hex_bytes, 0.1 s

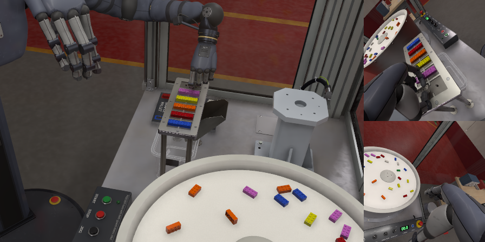R -153 340 588, 0 100 0, 68 0 -73, 96, tips 15 -12 123, 21 106 124, 4 106 125, -13 107 122, -28 104 102. L 86 744 1115, -1 100 2, 18 -2 98, 2, tips 18 -35 106, 22 -59 108, 6 -44 65, -10 -42 58, -22 -41 53. Base. Camera 1721, 4 62 78, 100 -6 0

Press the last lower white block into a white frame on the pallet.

8008008008008008000008008008008008008008008008008008008008008008007EA7F77F180384B800FFF8008008007FC7E880A800800800800800800800800800800800800
